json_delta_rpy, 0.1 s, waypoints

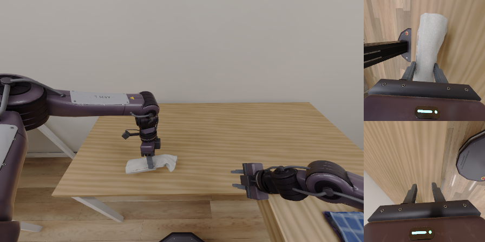R 357 -217 930, 40 34 -85, -91 0 -42, 38. L 436 132 925, -34 -1 -94, 94 2 -34, 45. Base. Head 0 45. Camera 136 -2 1482, 70 0 -71, 0 -100 0

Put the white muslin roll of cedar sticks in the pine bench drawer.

{"right": {"position": {"x": 0.3, "y": 0.4, "z": -0.1}}, "left": {"position": {"x": 0.5, "y": 0.6, "z": -0.5}, "grip": 0.40}, "base": {"forward": -2.6, "left": -10.9, "turn_left": 0.0}, "head": {"pan": 0.1, "tilt": 0.0}}
